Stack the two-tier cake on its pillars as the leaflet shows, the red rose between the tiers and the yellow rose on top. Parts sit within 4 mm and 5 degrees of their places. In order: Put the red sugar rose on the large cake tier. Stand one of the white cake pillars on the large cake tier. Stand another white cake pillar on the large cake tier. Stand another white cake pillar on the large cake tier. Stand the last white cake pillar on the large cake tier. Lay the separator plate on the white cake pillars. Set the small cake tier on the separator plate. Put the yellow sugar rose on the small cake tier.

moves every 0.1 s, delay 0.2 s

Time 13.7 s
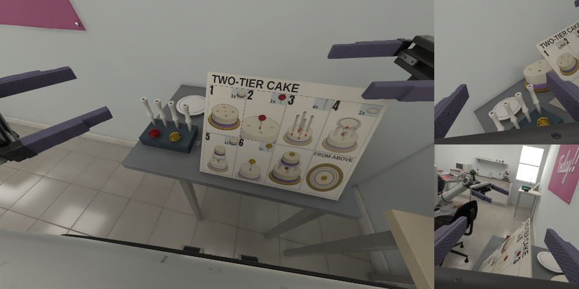C551 R559530318400507505505496600128e625569253 L438542317563507577573525437128e388584207

hold
R500498500 L500498500
R500492500e500492500 L500492500e500492500
R500485500e500484500 L500485500e501484499
R500478499e500479500 L500479500e500479500
R500474500e500477502 L500474500e497477503
R500474500e500477502 L500474500e497477503
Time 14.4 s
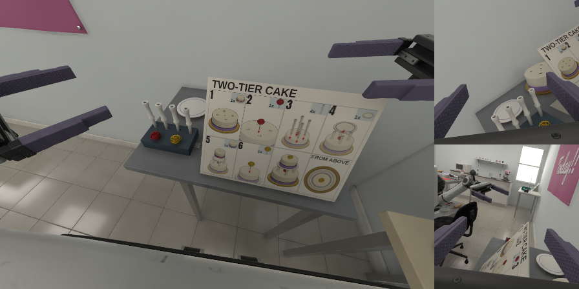C551 R559529318400507505505496600128e625569253 L438541317563507577573525437128e388584207

R500478500e500479500 L500478500e499479500
R500481500e500480499 L500481500e501480499
R500480500e500480499 L500480500e501480499
R500480500e500479499 L500480500e501479499
R500479500e500479500 L500478500e500479500
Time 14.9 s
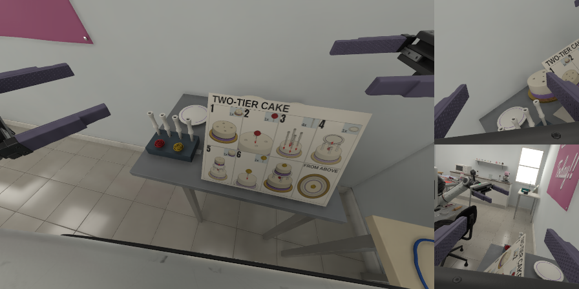C551 R559528318400507505505496600128e625568254 L438540317563507577573525437128e387584208

R500479500e500479500 L500479500e500479500
R500483500e500481499 L500483500e502481498
R500490500e500486497 L500490500e504487496
hold
hold
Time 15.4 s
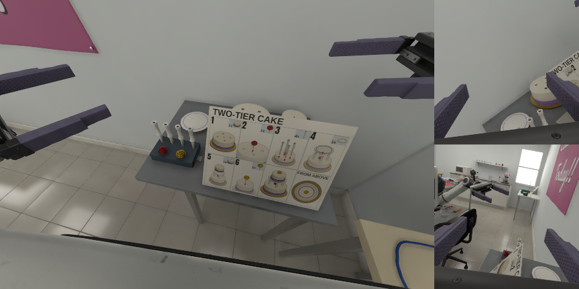C551 R559530318400507505505496600128e625569253 L437542317563507577573525437128e388585207

hold
hold
hold
B503500499
B515500494
B531500488
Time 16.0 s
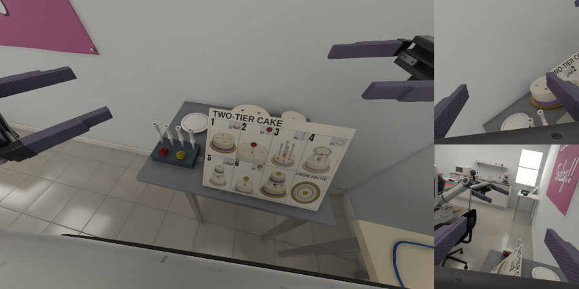C551 R559530318400507505505496600128e625569253 L438542317563507577573525437128e388584207

B544499484
B549499482
B545499483
B534500487
B517500493
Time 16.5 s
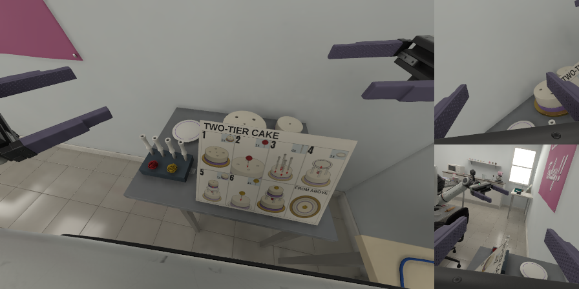C551 R559530318400507506505496600128e626569254 L438542317563508577573525437128e388584209

hold
hold
hold
hold
hold
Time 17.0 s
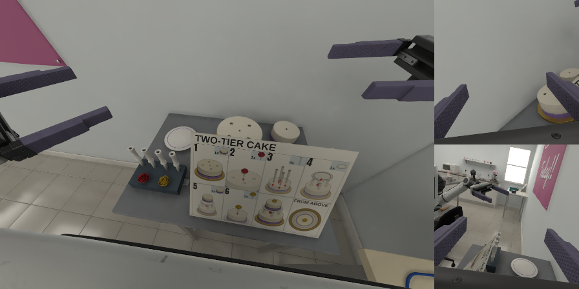C550 R559529318400507505505496600128e625569253 L438541317564507577573525437128e388584207

hold
hold
hold
L496511492498501500460
L492522483496502501460
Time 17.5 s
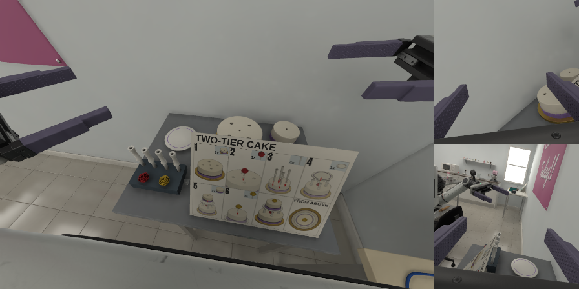C551 R559530318400507505505496600128e625569253 L438542317563507577573525437128e388584207

L488531476494503502460
L486537473493504502460
L485541472492504502460
L486543472492503503466
L487546475491502503500
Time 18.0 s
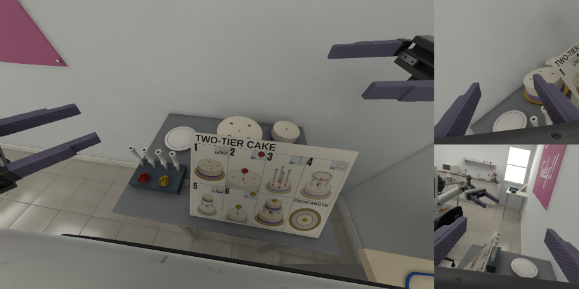C551 R559530318400507505505496600128e625569253 L431559304567517572569520431065e401589195

L488548479490501504500
L491550485489500504500
L493552491488498504500
L495553497488496505500
L496554502487495506500
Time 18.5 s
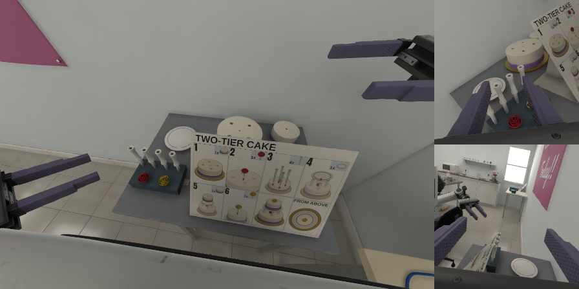C551 R559530318400507505505496600128e625569253 L426585294566533567568510428053e411587184

L499553508487493505500
L501550511488492505500
L501539511491492504500
L501527510493494503500
L501514506496497502500
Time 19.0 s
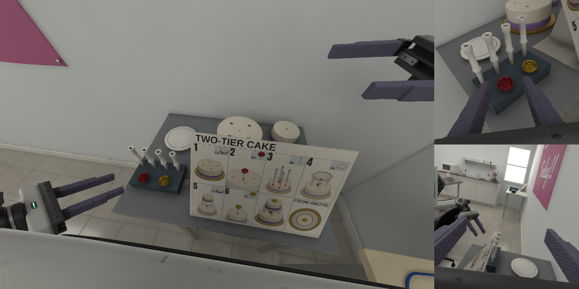C551 R559530318400507505505496600128e625569253 L426612298555552566576501435053e412587183

L500505502
hold
hold
L508506508
L515512516
L517515520
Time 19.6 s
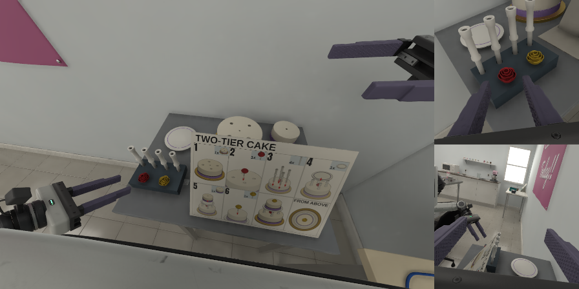C551 R559530318400507505505496600128e625569253 L426616300552555565578500437053e412589185

L516516519
L514515517
L512513514
L507507509
L502502503
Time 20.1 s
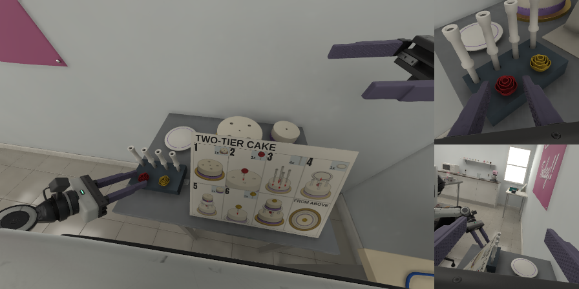C551 R559530318400507505505496600128e625569253 L435624310552555565578500437053e412595193

hold
hold
hold
L500500500500500500482
hold
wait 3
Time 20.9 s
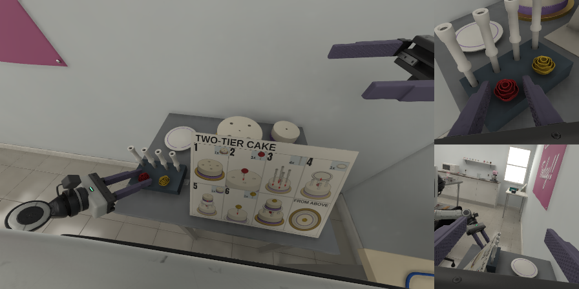C551 R559530318400507505505496600128e625569253 L436625311552555565578500437053e412596193

hold
hold
L500500500500499500497
hold
hold
hold
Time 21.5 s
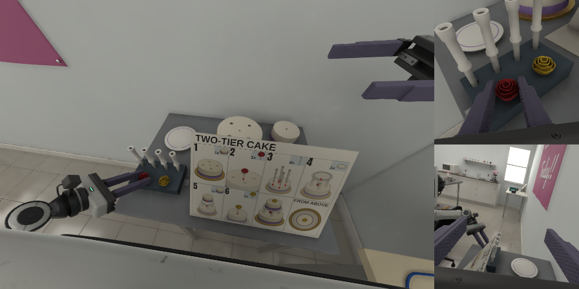C551 R559530318400507505505496600128e625569253 L436625311551555566579500438036e413596193

hold
L500497500
L500485500
L500472500
L500459500
L501450500
L502447502500501499500
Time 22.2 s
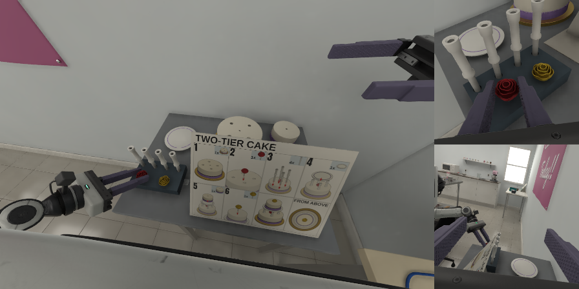C551 R559530318400507505505496600128e625569253 L436617311551555566579500438036e409594194

L504448506500502499500
L509453516500504500500
L515461527500505500500
L520477537500507499500
L524492542501509499500
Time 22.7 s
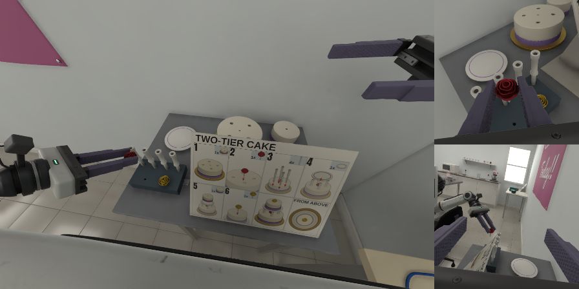C551 R559530318400507505505496600128e625569253 L438590316554556563576500435036e391590213

L526505544501509500500
L527512544501508500500e494492551
L530515541501508499500e505499549
L534516538501509499500e514505548
L539514534501509500500e521509547
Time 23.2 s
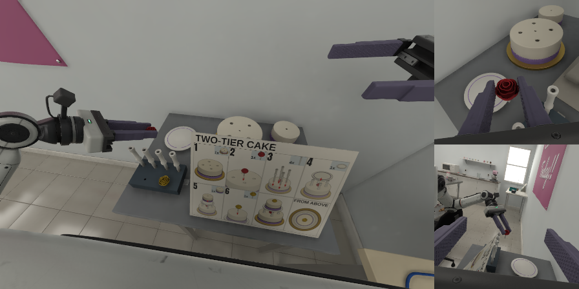C551 R559530318400507505505496600128e625569253 L453590341564556553564499423036e383584243

L544512529501509500500
L548511523501508500500
L552509518501508500500
L554507513501507500500
L556505509500507499500
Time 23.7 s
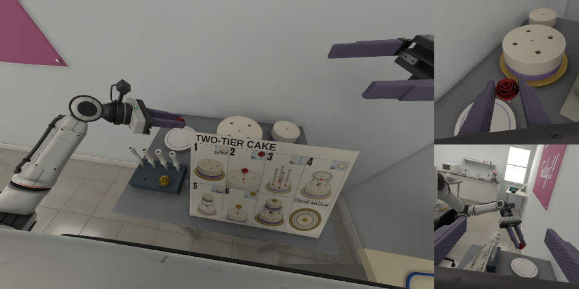C551 R559529318400507505505496600128e625569253 L473596355571556543552500415036e396588266

L557504506500507499500
L556504505501507500500
L556504505501506500500
L556504505501506500500
L556504505501507500500
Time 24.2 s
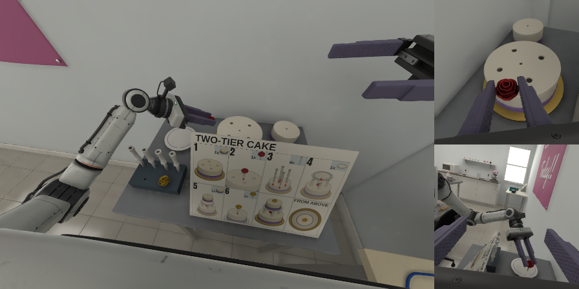C551 R559529318400507505505496600128e625569253 L502598361576556534541500409036e416590281

L553504504500506499500
L540507503500504499500
L524510501501503500500
L512507500
hold
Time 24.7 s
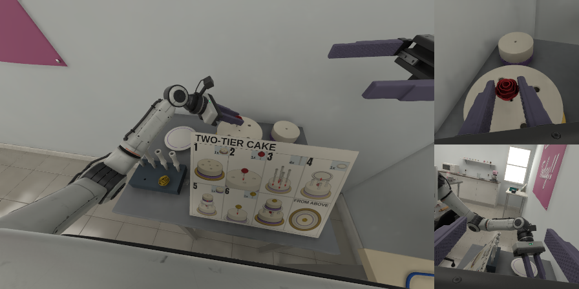C551 R559529318400507505505496600128e625569253 L526601364579556526532499405036e432588289

hold
hold
hold
L500505500
L500509500
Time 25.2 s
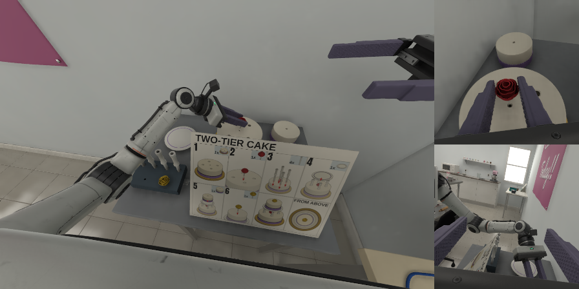C551 R559529318400507505505496600128e625569253 L528602364579555526531500405036e433589289

L500510500
L500509501
L500511500
L499513500
L499514500
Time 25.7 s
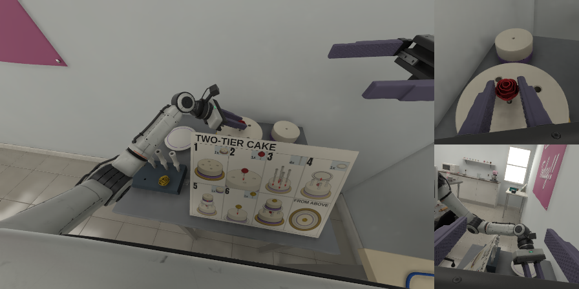C551 R559529318400507505505496600128e625569253 L528607364579555526531500405036e433590287

L500513500500500500516
L500508500
L500503500
hold
hold
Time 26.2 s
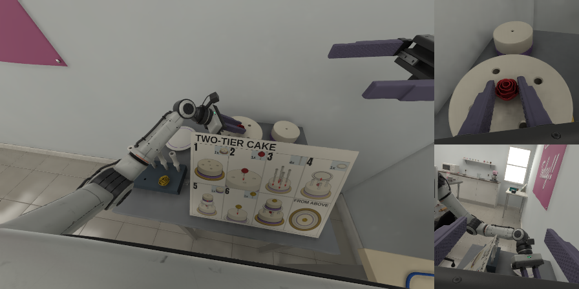C551 R559529318400507505505496600128e625569253 L528613364579555526531500405049e434592286

hold
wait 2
L490491497
L479481494
L468475491500499499500e471496496
L462472489500499499500
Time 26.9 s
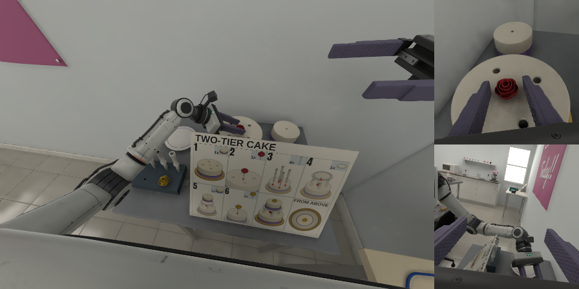C551 R559529318400507505505496600128e625569253 L524609363579555526531500405052e430592285

L458471489500498499500
L457474489500497499481
L455478490500495498500
L452481490500493497500
L451485490501492496500
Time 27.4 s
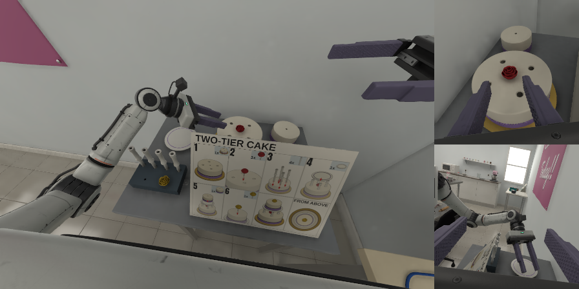C551 R559530318400507505505496600128e625569253 L501595357578554531537500407052e411590278

L450487491502491496500
L449489492502490496500
L449490493501490496500
L449491493502490496500
L448491492502490497500
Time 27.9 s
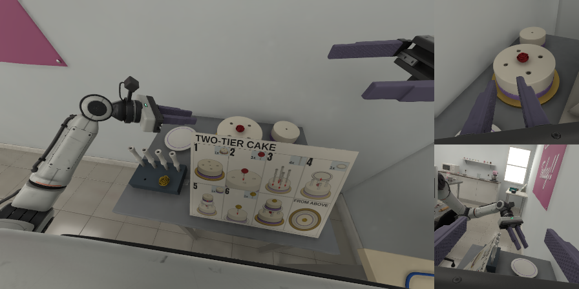C551 R559530318400507505505496600128e625569253 L474588351575547546553500415033e393589260

L448493490502489497500
L449495488502488498500
L451501482501487499500
L454506476500486500500
L458513471498485501500
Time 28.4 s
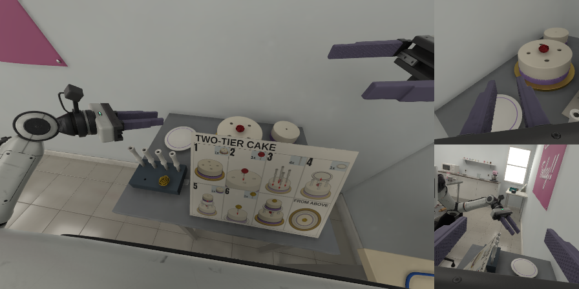C551 R559530318400507505505496600128e625569253 L447585343565542563569500428033e385587235

L463518466497485502500
L469522463496485503500
L473525462495486503500
L479529470494487503500
L486532483495489502500
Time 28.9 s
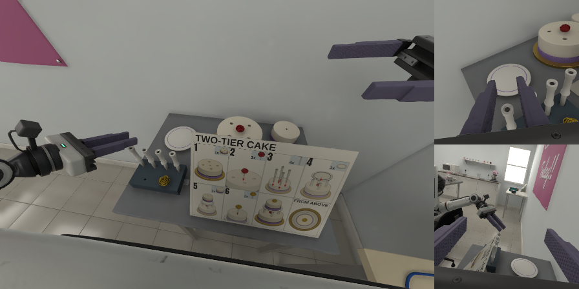C551 R559530318400507505505496600128e625569253 L429594325545548576586500449033e396591204

L496532501497494501500
L505529514499498501500
L508524519
L508519516
L504511509
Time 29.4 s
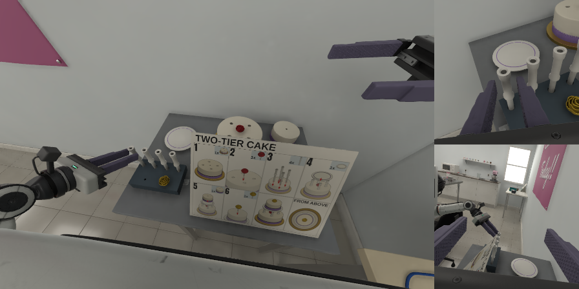C551 R559530318400507505505496600128e625569253 L428609325536552578591500458033e403595201

hold
hold
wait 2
L500500500500500500467
hold
hold
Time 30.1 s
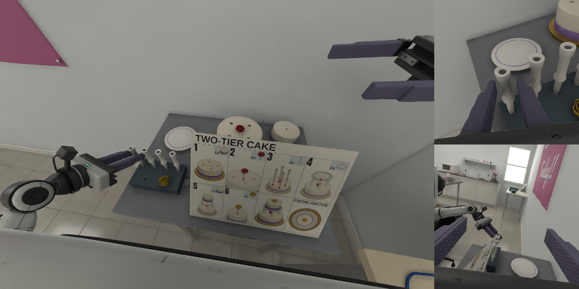C551 R559530318400507505505496600128e625569253 L429612328536552577591500458033e404596203

hold
hold
hold
L500498500
L500486500
L501473501
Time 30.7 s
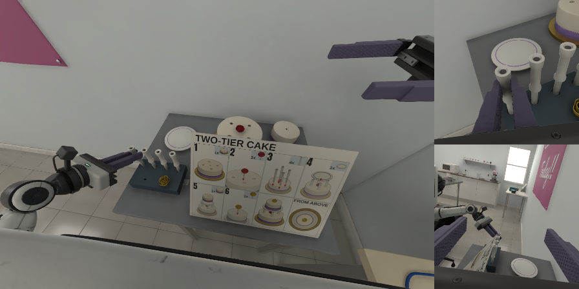C551 R559530318400507505505496600128e625569253 L429612328536552577591500458015e404596203

L505469505500502500500
L511471511500505500500
L522480523500509499500
L531489532500513499500
L535493537500516500500
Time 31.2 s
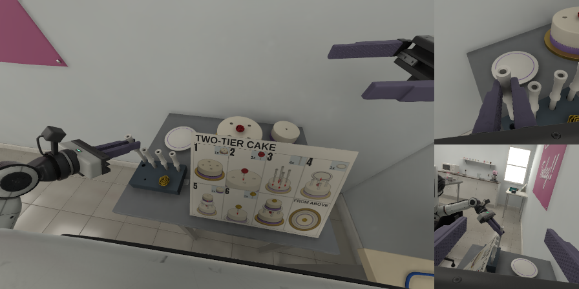C551 R559530318400507505505496600128e625569253 L436598335543552573586500449015e396595216

L537494537500516500500
L538493535501515500500
L540492532501515500500
L543492529500515500500
L546492526500514500500
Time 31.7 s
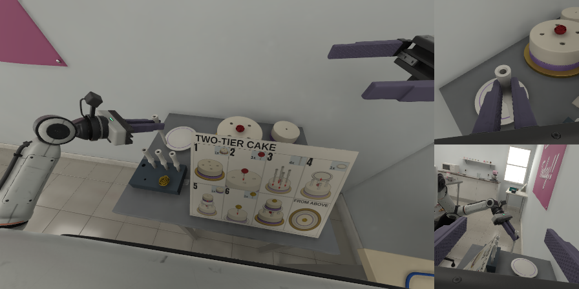C551 R559530318400507505505496600128e625569253 L454594353561553560570500429015e391591248

L548491521501513499500
L550490516501512499500
L552489512501510500500
L552489509500509500500
L552489506500509500500
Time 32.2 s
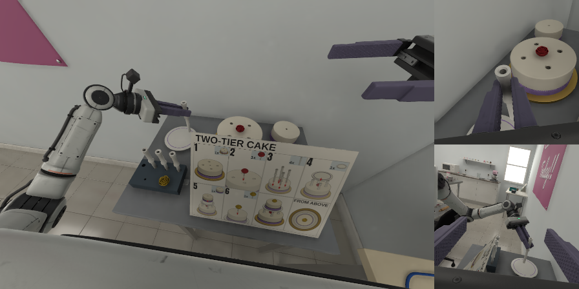C551 R559530318400507505505496600128e625569253 L479589364573552544552500414015e404589273

L552489506501509500500
L552489506501509500500
L551489505500508500500
L551489505500508500500
L551489506500508499500
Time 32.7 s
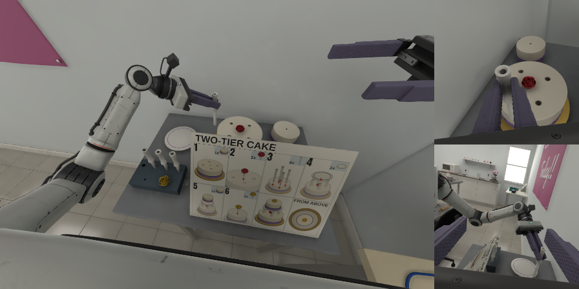C551 R559530318400507505505496600128e625569253 L507583368579553531536500407015e422584290

L551489506500509499500
L550490505501508500500
L546499505501507500500
L539510505500506500500
L524520503500504500500
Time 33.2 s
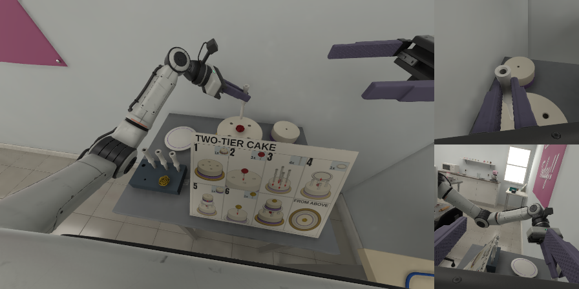C551 R559530318400507505505496600128e625569253 L534579371583553517520500402015e443574301

L509523502
L501516501
L500505500
hold
hold
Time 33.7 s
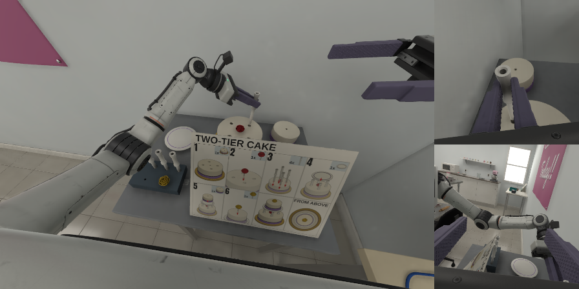C551 R559530318400507505505496600128e625569253 L541587372584553514517500401015e449574300

L499505500
L499510500
L499512500
L500511500
L500517500
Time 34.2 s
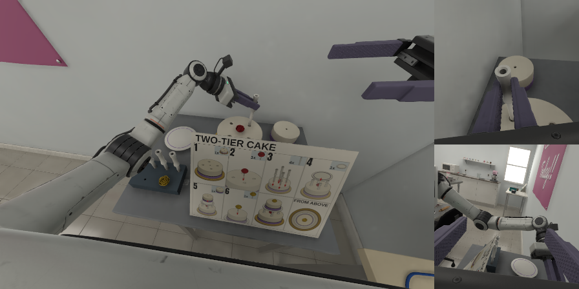C551 R559530318400507505505496600128e625569253 L541591372584553514517500401015e448575300

L500524500
L499530500
L499532500
L499531500
L499524500500500500518
